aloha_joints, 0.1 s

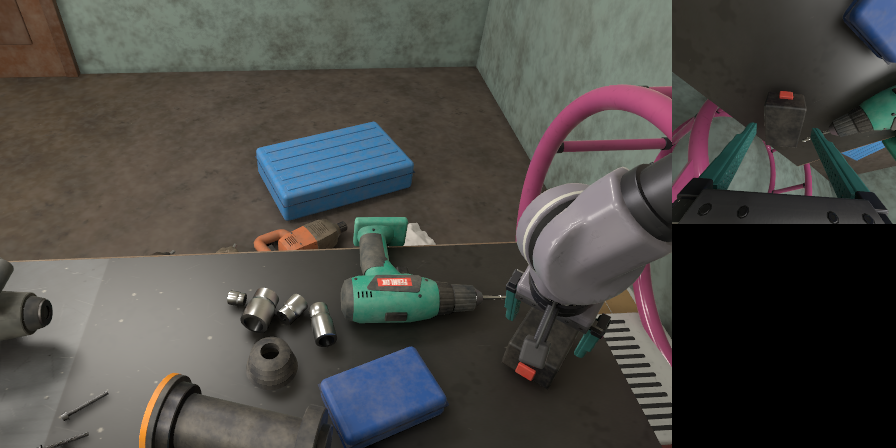R joints 42 48 -37 122 -145 -46 -41, 298 -481 911, -28 25 -93, -67 -75 0, 80. Camera 681 -781 1459, -74 6 -68, 7 100 1
[0.737, 0.830, -0.639, 2.128, -2.523, -0.800, -0.712, 1.00]

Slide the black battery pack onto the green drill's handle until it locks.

[0.735, 0.845, -0.645, 2.127, -2.499, -0.794, -0.739, 1.00]
